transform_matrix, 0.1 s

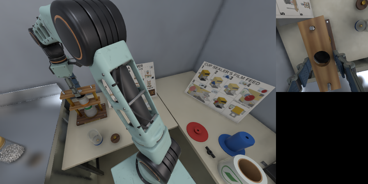R 524 204 268, 1 0 -100, -99 15 -1, 57. Base. Camera -9 96 669, 61 -34 -71, -48 -88 0
matrix: -0.153 -0.988 0.009 0.524 -0.988 0.153 0.001 0.204 -0.003 -0.008 -1.000 0.268; gripper: 0.057
base: 0.000 0.000 0.000

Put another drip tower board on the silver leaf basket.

matrix: -0.154 -0.988 0.010 0.524 -0.988 0.154 0.001 0.204 -0.003 -0.009 -1.000 0.268; gripper: 0.046
